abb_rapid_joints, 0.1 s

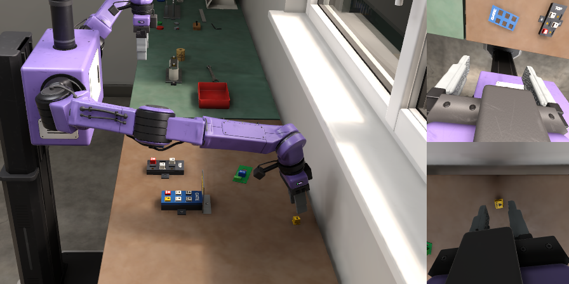R joints 99 33 62 45 -46 -75 18, 713 -356 68, 27 5 -96, 18 -98 0, 36. L joints 139 48 91 127 97 122 -139, 268 118 321, 0 0 -100, 0 -100 0, 94. Torso joints 727. Base. Camera 374 -1512 931, 7 86 -50, 100 -6 5
T_ROB_R: MoveAbsJ [99.1,33.3,61.6,45.0,-45.9,-74.8,17.9], vmax, fine, tool0;
T_ROB_R: g_MoveTo 35.8;
T_ROB_L: MoveAbsJ [139.5,47.9,90.5,127.0,97.1,122.1,-139.0], vmax, fine, tool0;
T_ROB_L: g_MoveTo 94.0;
Set_torso [727.4];
Set_base [0.0,0.0,0.0];

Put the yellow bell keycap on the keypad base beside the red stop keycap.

T_ROB_R: MoveAbsJ [95.8,31.9,61.3,42.3,-46.0,-71.9,15.6], vmax, fine, tool0;
Set_base [-0.2,0.0,0.0];
